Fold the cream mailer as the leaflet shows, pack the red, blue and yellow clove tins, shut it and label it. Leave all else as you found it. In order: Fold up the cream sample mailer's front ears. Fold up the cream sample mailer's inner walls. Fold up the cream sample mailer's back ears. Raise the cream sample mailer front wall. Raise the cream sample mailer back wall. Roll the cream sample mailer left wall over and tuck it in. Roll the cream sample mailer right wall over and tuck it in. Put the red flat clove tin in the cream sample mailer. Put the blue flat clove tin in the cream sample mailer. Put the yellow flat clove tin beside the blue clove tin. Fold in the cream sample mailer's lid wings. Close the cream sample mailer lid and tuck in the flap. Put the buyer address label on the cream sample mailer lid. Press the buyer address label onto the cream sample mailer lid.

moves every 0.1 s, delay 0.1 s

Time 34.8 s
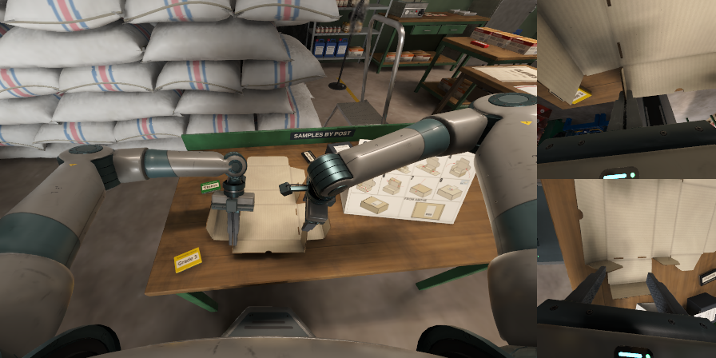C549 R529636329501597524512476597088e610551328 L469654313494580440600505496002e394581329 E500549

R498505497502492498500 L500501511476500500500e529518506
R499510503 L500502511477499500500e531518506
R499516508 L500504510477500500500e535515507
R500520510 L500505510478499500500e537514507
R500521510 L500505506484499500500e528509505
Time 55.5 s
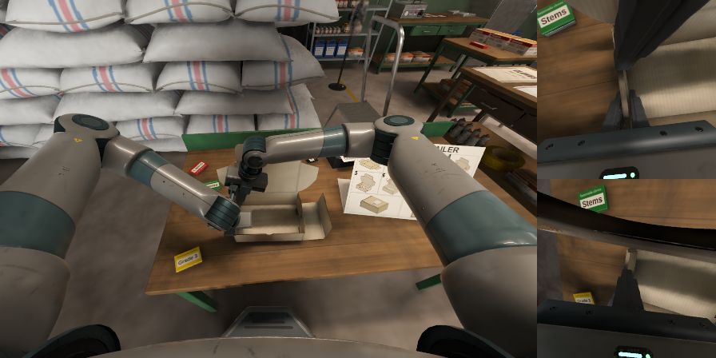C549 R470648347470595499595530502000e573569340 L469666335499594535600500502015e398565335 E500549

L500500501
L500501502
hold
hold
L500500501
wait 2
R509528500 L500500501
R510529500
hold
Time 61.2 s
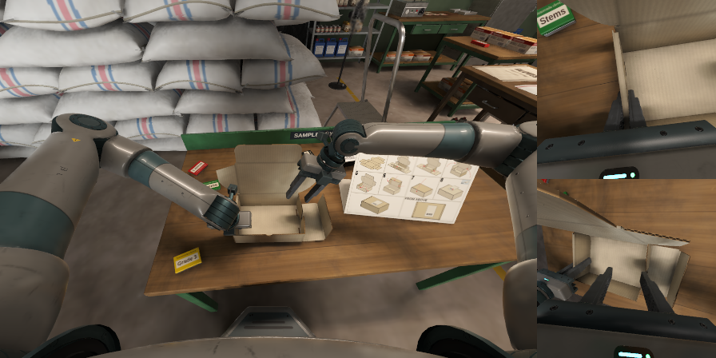C549 R526633342463593500593537501075e627559316 L469666334499594534600500502009e397565333 E500549

R566503483500500505500e553500439
R556521485
R542536488499500502500
R525535492
R512522496
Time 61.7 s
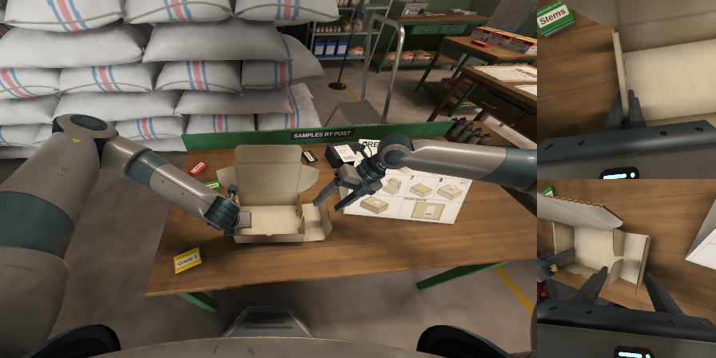C549 R549641337458591499591542501080e647563292 L469666334499594534600500502009e397565334 E500549

R503508498500500500500
R500502498
hold
hold
hold
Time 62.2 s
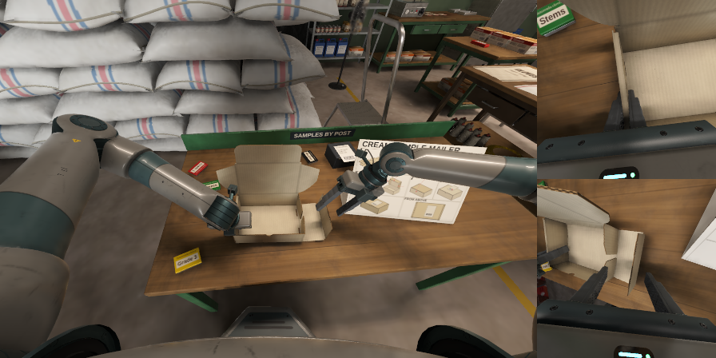C549 R551643336458591499591542501080e648564290 L469666334499594534600500502009e397565333 E500549

hold
R498500500 L499499498
hold
hold
L499499498
R499499499
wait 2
R493521496
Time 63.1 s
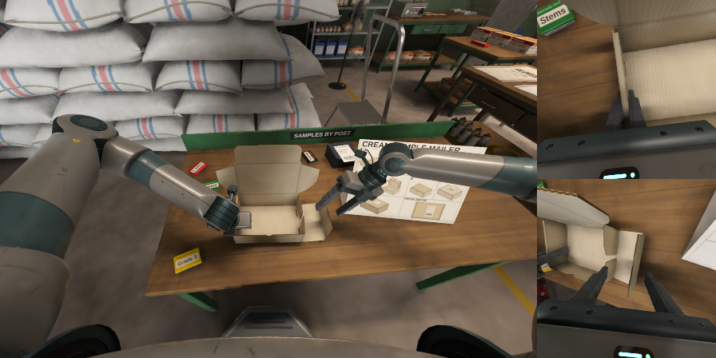C549 R550643336458591499591542501080e648564291 L469666333499594534600500502009e397565333 E500549

R488543494500500500492
R487558494e487527513
R490555497501500500488
R492540498
R492525498501501500495
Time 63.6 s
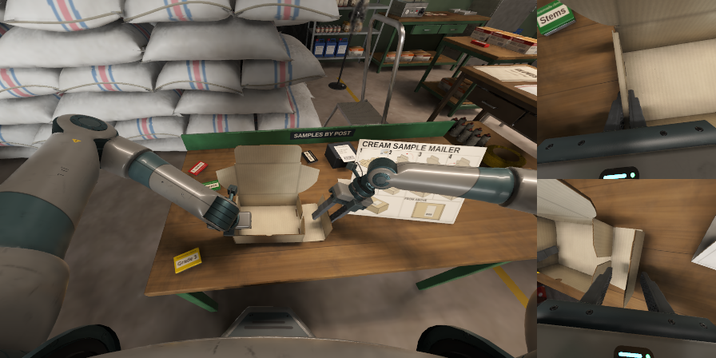C549 R547660335458591499591542502060e644572294 L469666333499594534600500502009e397565333 E500549

R488511498
R485503499
R485495499500500500500
R485488498500500502500
R484479498500500505500
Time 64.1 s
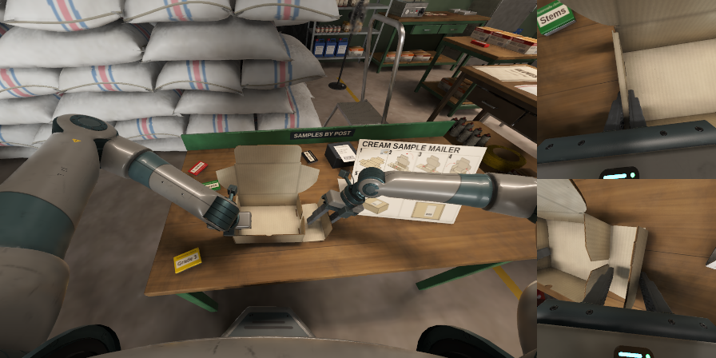C549 R543664335458591499591542501056e641574297 L468666333499594534600501502009e397565333 E500549

R480472498500500507504
R476468499500500508500
R471466499500500508525
R467466499500500508500
R466467498500500507519e490493514
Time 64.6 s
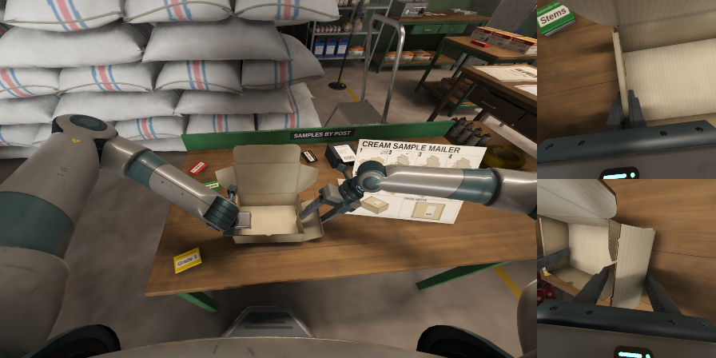C549 R536655335451587499587549501086e641573298 L468666333499594534600500502009e397565333 E500549

R468473498
R471479498
R474487498
R479492499500500501495
R490498499
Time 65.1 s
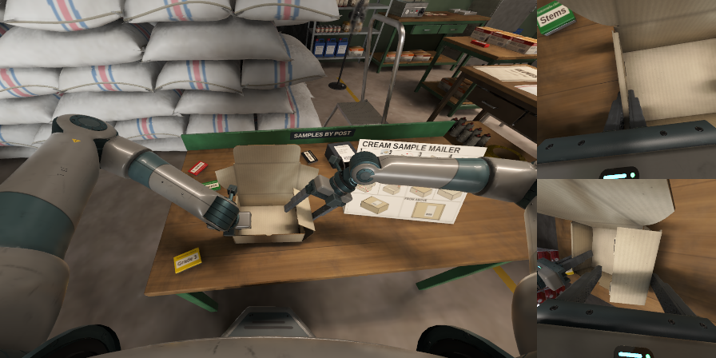C549 R523644335446584499584554501105e636571305 L469666333499594534600500502009e397565333 E500549

R501503499500500500475
R508507499500500499500
R509509499500500496482
R507510499501500492500
R503510499501500488496
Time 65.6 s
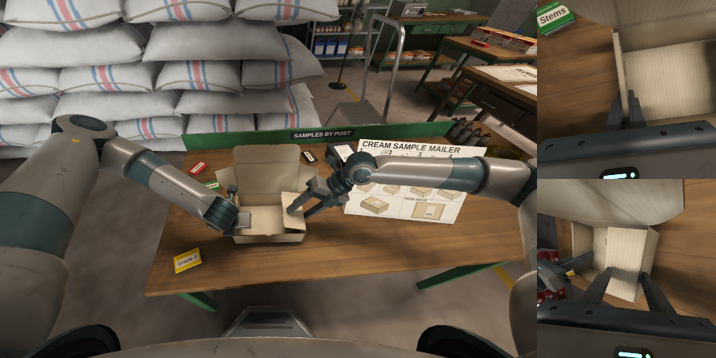C549 R524646335448585499585552501061e636571305 L469666333499594534600500502009e397565333 E500549

R499511499501500484500
R498513499500500481500
R498516499500500479500
R499520499501500478494e456494537
R501522499504500478500e455498534
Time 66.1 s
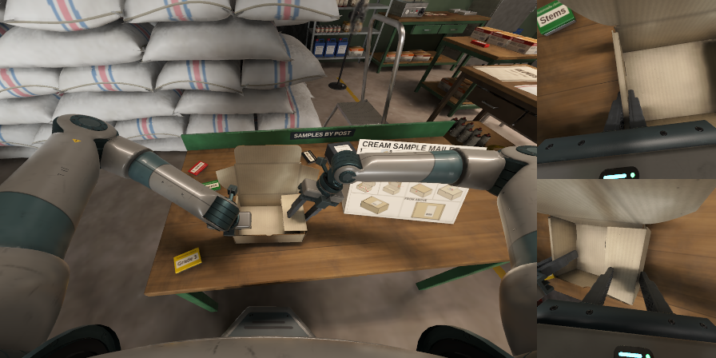C549 R524651335466594499594534501057e627570313 L469666333499594534600500502009e397565333 E500549

R502523498507501479494e456501530
R503524498511501480500
R503524497514501482494
R503522497516501487500
R503519497518501493495
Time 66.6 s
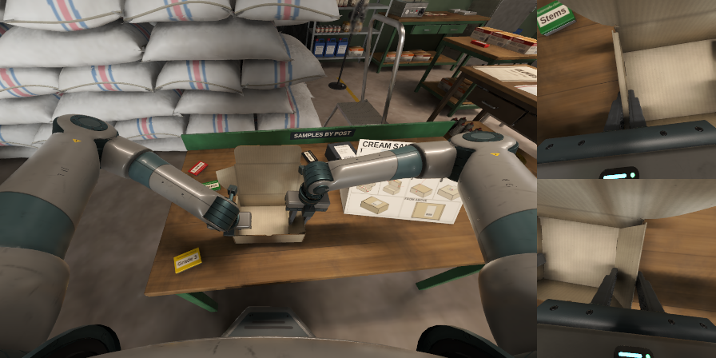C549 R525661334496599511600504502039e608572326 L469666333499594534600500502009e397565333 E500549

R503515497519501496500
R503513496518501497497
R504508496513501498500
R506504497507501500490
R508501497503500501486
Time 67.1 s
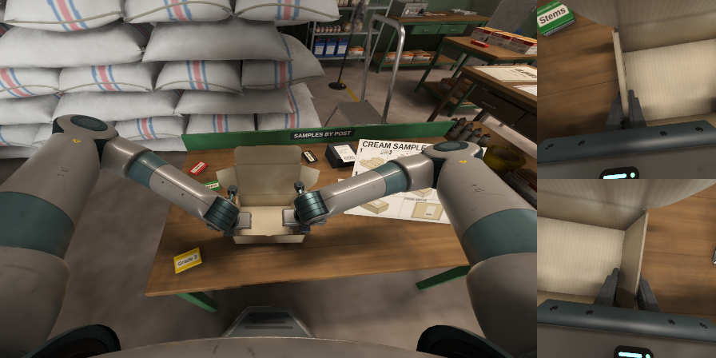C549 R526666334502594533600498501028e605579326 L468667333499594534600500501009e397565333 E500549

R508500498501499501500
R507500498
hold
hold
R503500498500500499490
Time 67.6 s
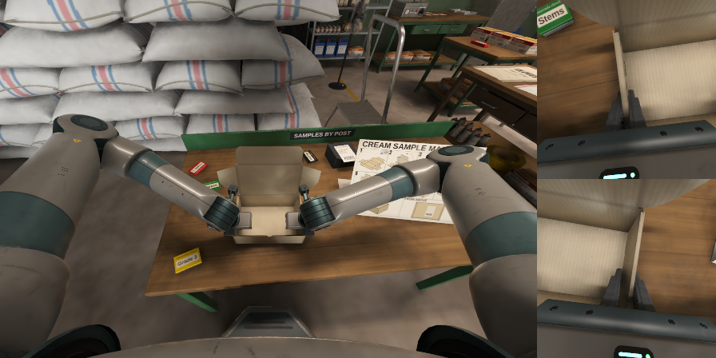C549 R528666333499594535600500502021e608580324 L469666333500594534600500501009e397565333 E500549

R502500498500500499480
hold
hold
hold
hold
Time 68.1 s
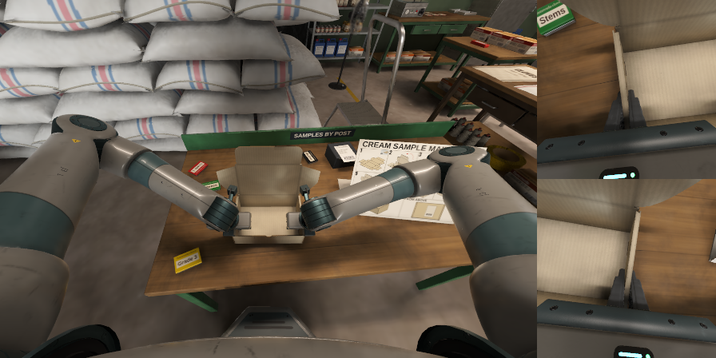C549 R529666333500594535600500501008e609580324 L469666333500594534600500501009e397565333 E500549

hold
R500499499499499500505 L500499500501499500517
hold
hold
hold
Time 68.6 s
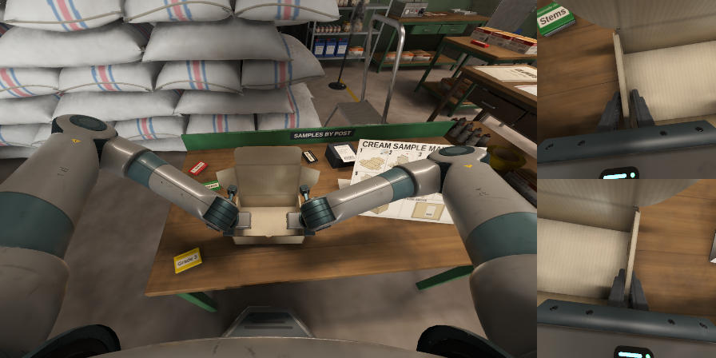C549 R529666333500594534600500502009e609580324 L469666333499594534600500502026e397565333 E500549

R499500499500500500500 L500497499499500500500
Re499497502 L500479497497500500500e498479501
L501457495494500500500e494460501
Re499496502 L502438494492500500500e492443499
L504431494490500499500e491436496
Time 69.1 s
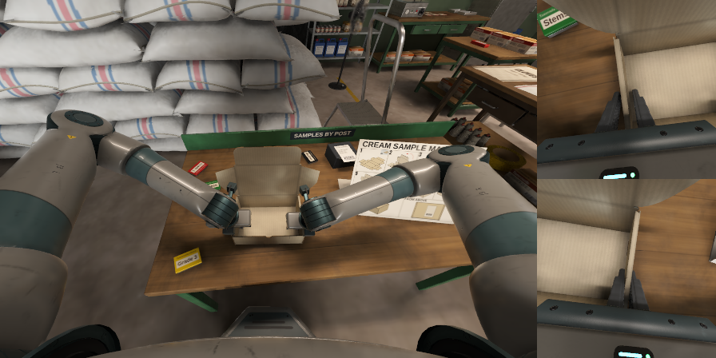C549 R528666333500594535600500502009e608579325 L469659333499595531600500502026e396556333 E500549

L515437501488501495500
L529447510485502491496
L545464519485502487500
L558477525485502485496
L566491526488502485500e523509511
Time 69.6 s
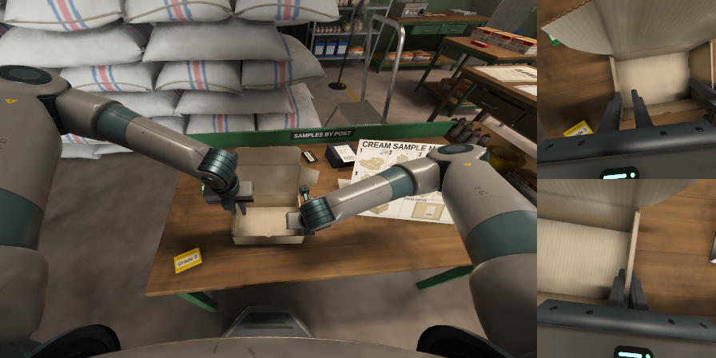C549 R528666333500594535600500501009e608579325 L476639335507599516600493501022e393541332 E500549

L570499525490501486496e533517515
L572505521493501489500e545520518
L573508516495500492496e553522519
L573510510e559520518
L572512506499500497497e564520516
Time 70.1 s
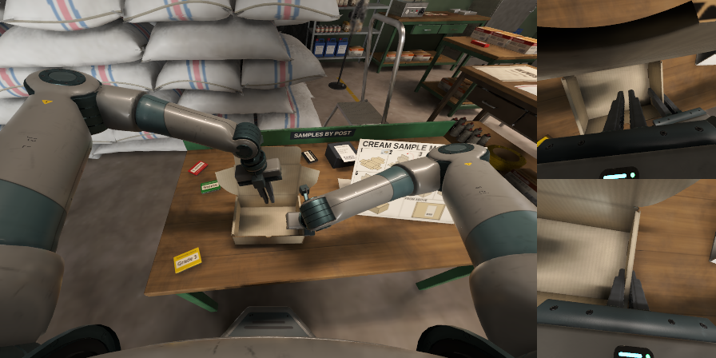C549 R528666333500594535600500502009e608579325 L506638344524597501597476501010e412547339 E500549

Re503503499 L561518502e558520511
L547523501501500499497
L528526499
R500499499499500500505 L513523499
L502520499
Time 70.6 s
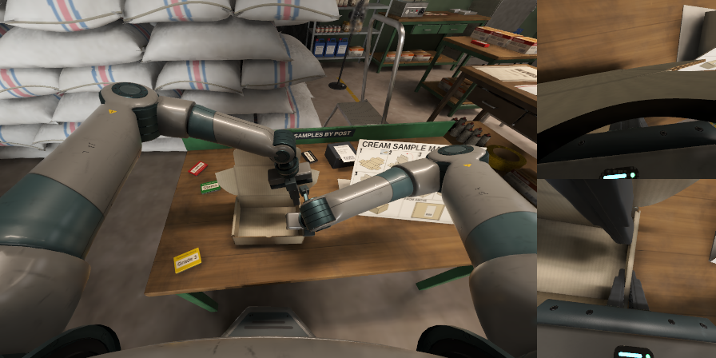C549 R528666333500594535600500502009e608579324 L526645346525597500597475501000e428553342 E500549

L496518499
L494517499
R499499499 L493520499
L492523499
L492526499
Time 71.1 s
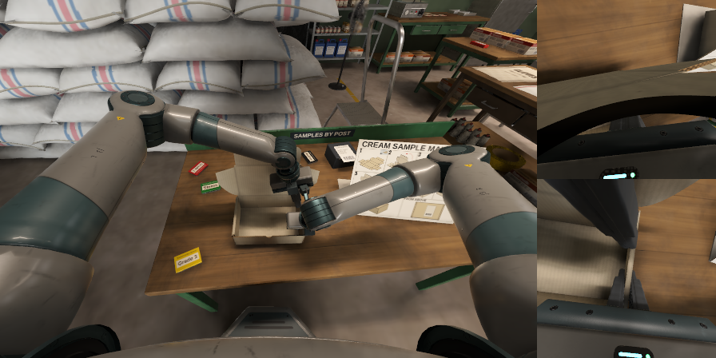C549 R529666334500594534600500502009e609579325 L527649347527596501596473501000e428557342 E500549

R499499499500500500505 L493526498
R499499499500500501505 L492525498
hold
hold
hold
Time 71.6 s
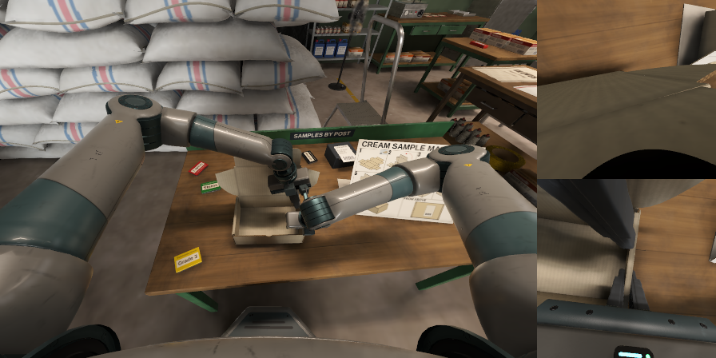C549 R529666334500594534600499502009e608579326 L526650347530595501595470501000e426558342 E500549

R500500500500500500500
hold
hold
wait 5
R500500500500500500517 L496501498
L497480498
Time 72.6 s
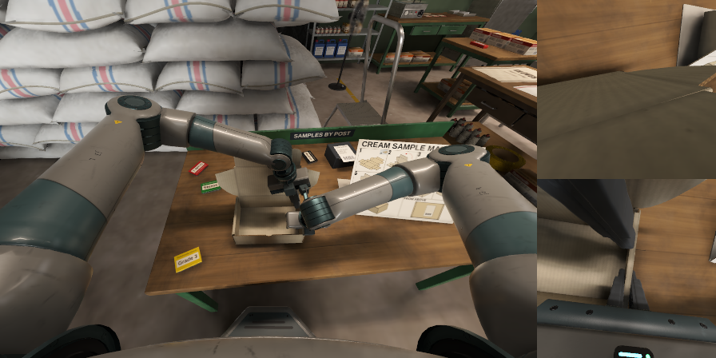C549 R529666334500594534600499502010e608579326 L526650347530595501595470501000e426559342 E500549

Re500499500 L484465495499500507500e497469500
L469454491500500506500e480459497
R498497498 L448457486500500506500
L436467483500500506540
L429475484500500507540
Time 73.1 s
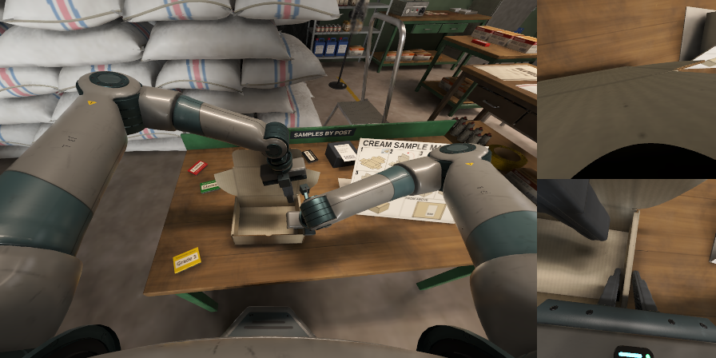C549 R528665333500594534600499502026e608578325 L516636343523597501597477502000e421546341 E500549

R499497500 L427479485500500507540e444476483
R500479498497500500500 L426481484499500507520e444477480
R500457496495500500500 L426481483499500507500
R500440495493500500500 L426481482499500507500
R501433495491500500500 L426481482499500508520
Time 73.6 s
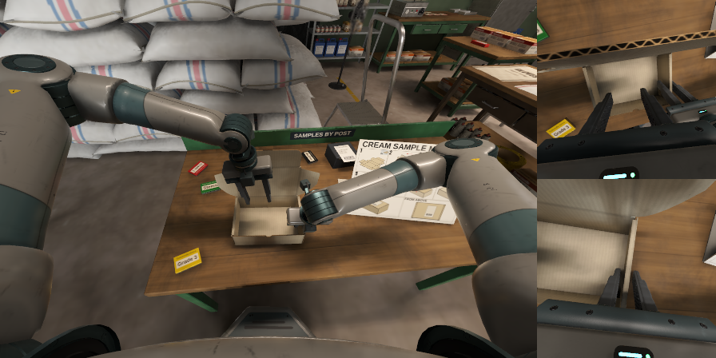C549 R529656333500595530600500502026e610572326 L485629337514599501599486502060e395537332 E500549

R509434496489500500500e516445498 L426480483500500508500e449483468
R519436496488500500500 L427481482499500509500e451482466
R531441496486500500500 L427480482499500509500e450483462
R540445496485500500540 L431481483499500508500e453487461
R546448497484500499540 L450486487500500506500
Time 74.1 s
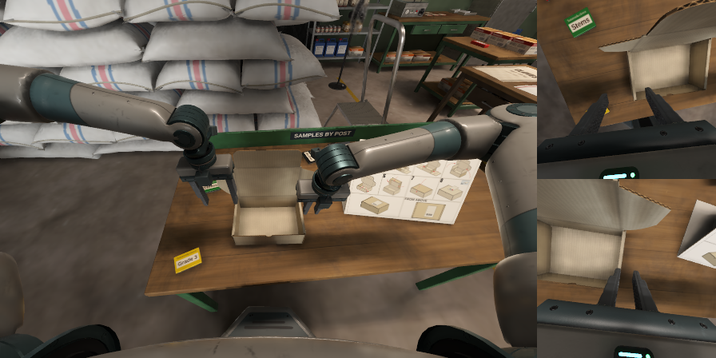C549 R537631331500599514600500502028e620551321 L456621331503600500600497502080e374529317 E500549

R545452498485500499540 L471492492
R533466498489500499521
R519481498
R507493498497500500500
hold
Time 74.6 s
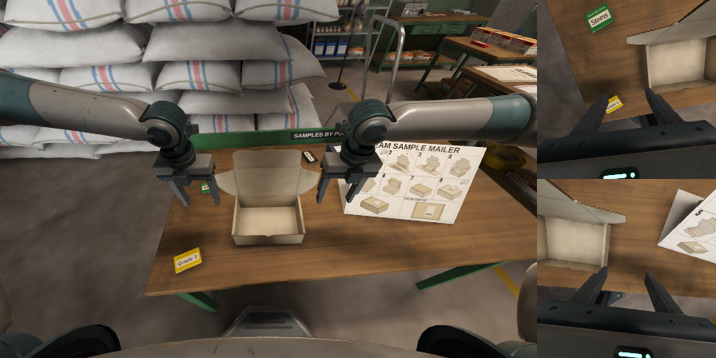C549 R548619331500600501600500502080e630543312 L449619330500600500600500502080e368529313 E500549

hold
R500499499
hold
hold
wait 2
R500500499
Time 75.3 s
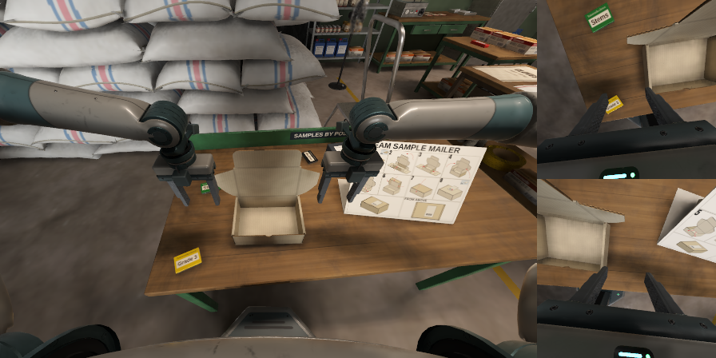C549 R549619331500600500600500502080e631543312 L449619330500600500600500502080e369528313 E500549

R501500499
hold
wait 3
L492490517501503500500
L483481536502506500500
L476473552504508499500
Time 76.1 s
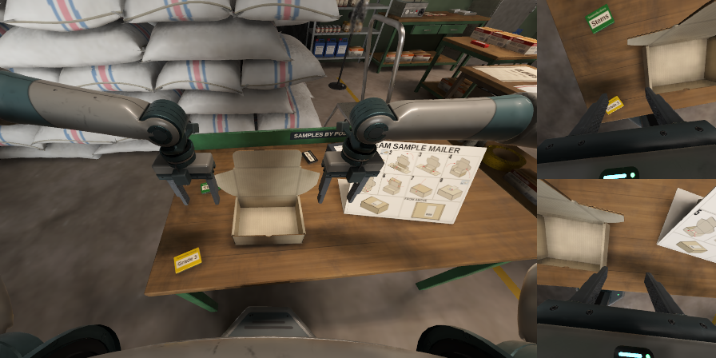C549 R549619331500600500600500502080e631543312 L447617334500600501600500499080e367528312 E500549

L473472558505510499500
L472475560505511499500e492497491
L472479561506512499500e494500494
L471485563507514499500e496503497
L471490563508515499500e497506499
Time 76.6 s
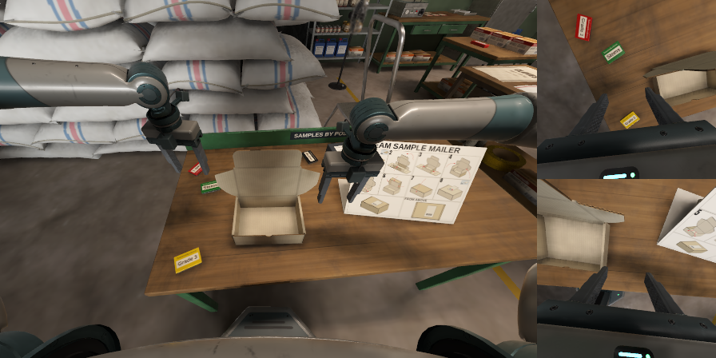C549 R549619331500600500600500502080e631543312 L438608355502600506599498486080e364527308 E500549

L470497564508516499500e500509503
L471504563508515498500e502513506
L472514561508515498500
L474525558507513499500
L477536552506511499500
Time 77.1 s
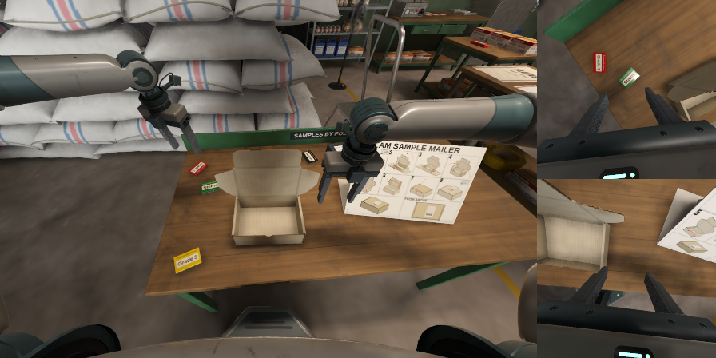C549 R549619331500600500600500502080e631543311 L426609381508599514594498466080e363531309 E500549

L479546546505509500500
L482553540505507500500e512531517
L484557536504505500500e514532517
L486559534504504500500e517535519
L486561532503504500500e519537519
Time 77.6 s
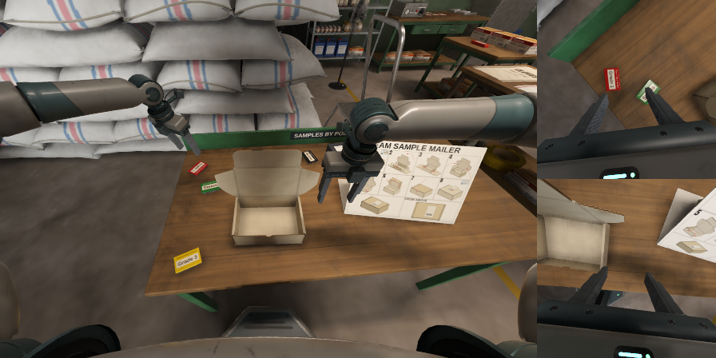C549 R549619331500600500600500502080e631543311 L418627398510598518589499455080e367542314 E500549

L486561532503504500500
L487558530503504500500
L491543521
hold
L500509503
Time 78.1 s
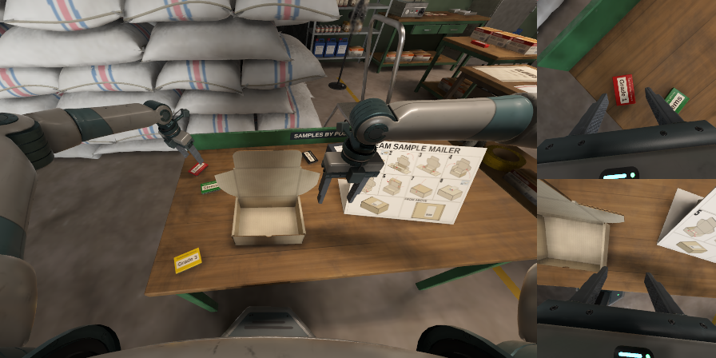C549 R549619331500600500600500502080e631543311 L413650410512597520587500451080e374556320 E500549

hold
hold
hold
hold
hold
L501498499
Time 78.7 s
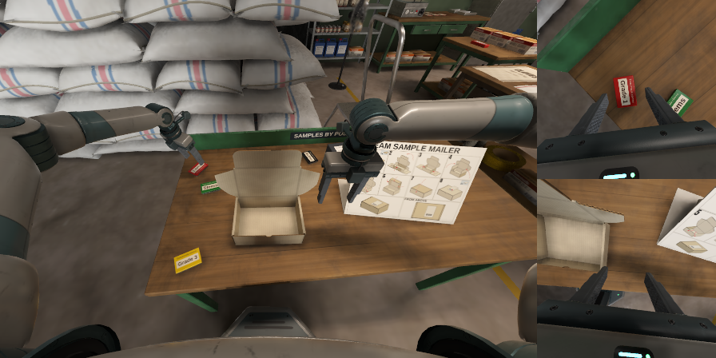C549 R549619331500600500600500502080e631543311 L413651411512597521587500451080e375558321 E500549

L502498499
hold
hold
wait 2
L498512500
L497526501
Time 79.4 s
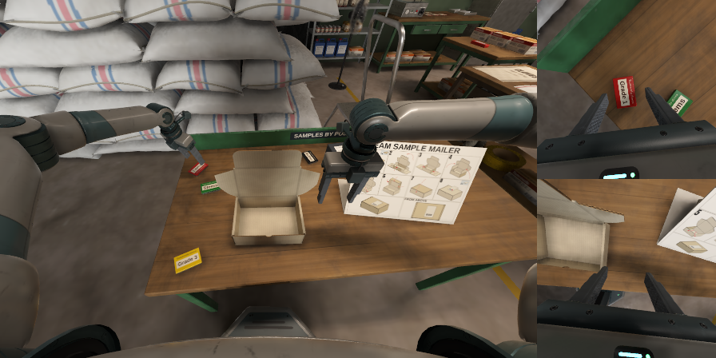C549 R549619331500600500600500502080e631543311 L414651411512597521587500451080e375558321 E500549

L497536501
L498537501e512522505
L499532500
L499527499
L499518498
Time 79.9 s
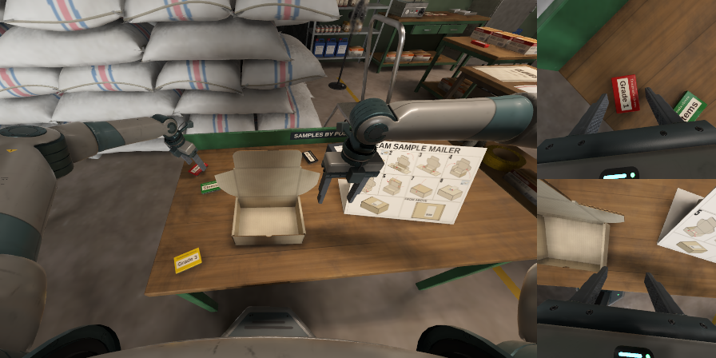C549 R549619331500600500600500502080e631543311 L413664412512597521587500450080e378566323 E500549

hold
L501502499
L501499499500500500471
L501499499
hold
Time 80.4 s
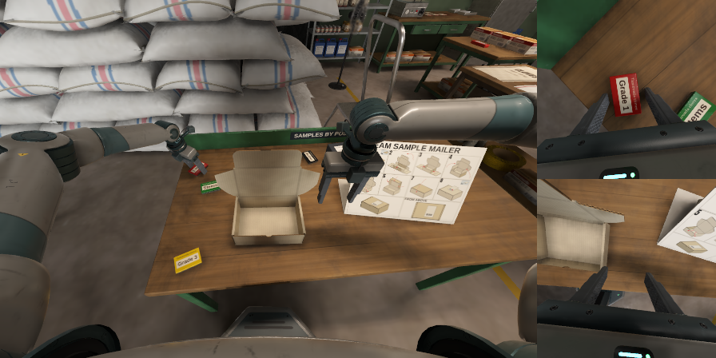C549 R549619331500600500600500502080e631543311 L412668411512597521587500451063e379568323 E500549

hold
hold
L500499499500500500495
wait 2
L500475499
L500451499500499500500e492473498
L500428499501498500500e487461496
L500421498500497500500e489458496
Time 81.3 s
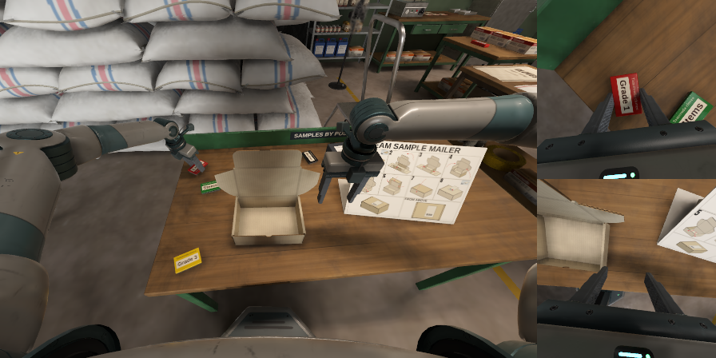C549 R549619331500600500600500502080e631543311 L413663412512597521587500451054e378565322 E500549

L501420498500497500500e492459496
L500421499499497500500e495460495
L500421499499497500500e498462497
L500421498499496500500e500462497
L501421498500496500500e501464497
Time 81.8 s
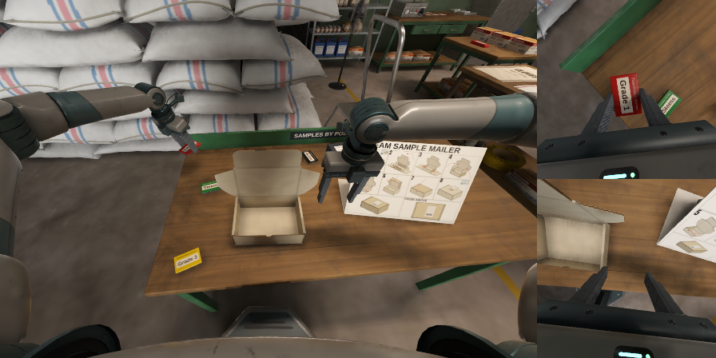C549 R549619331500600500600500502080e631543311 L412632412511597522589500454054e373547320 E500549

L500421498500496500500e503464497
L501421498500496500500e506465498
L501421498500496500500e509465500
L506422494500496500500e509465498
L512426487500495500500e508465496
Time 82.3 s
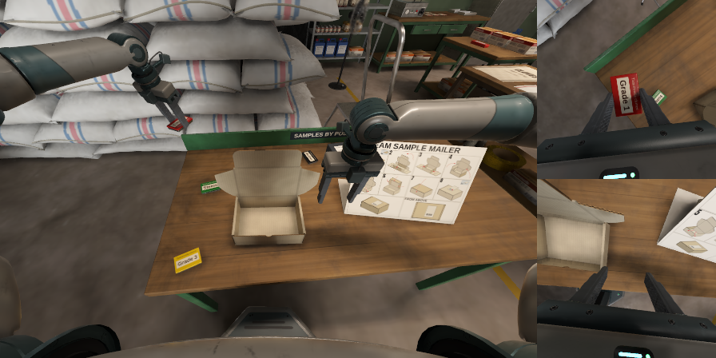C549 R549619331500600500600500502080e631543311 L412601412510597522591500459054e373532317 E500549

L524438474500495500500e503468492
L535453462500494500500e499472489
L545471451500494500500e496477488
L550485446499494500500e496482489
L553495443499494499500e498485492
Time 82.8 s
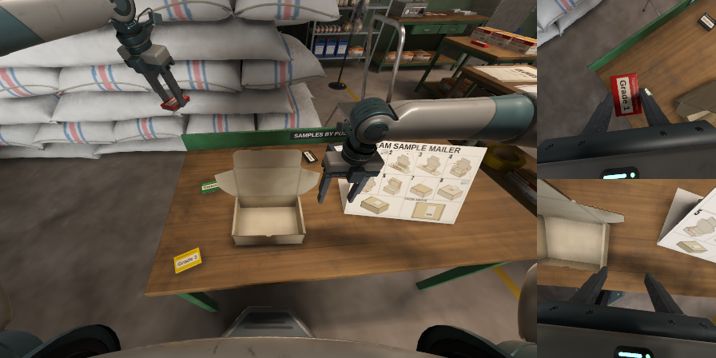C549 R549619331500600500600500502080e631543311 L424577400507597524594501467054e372518312 E500549

L554499442499494499500
L554500442499494499500
L554500442499494500500
L554500442499494500500
L555500442499494499500e520481506
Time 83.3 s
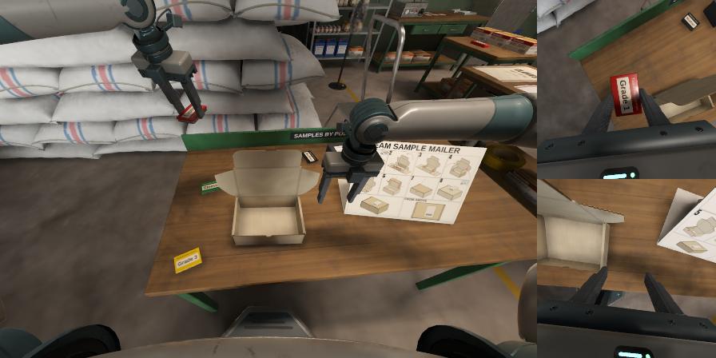C549 R549619331500600500600500502080e631543311 L443576380506597524597501475054e372513310 E500549

L555500441499494499500e524479507
L555500441499494499500e529477509
L554500441499494499500e534477511
L554501442499494500500e539476513
L553506443499494500500e544477514
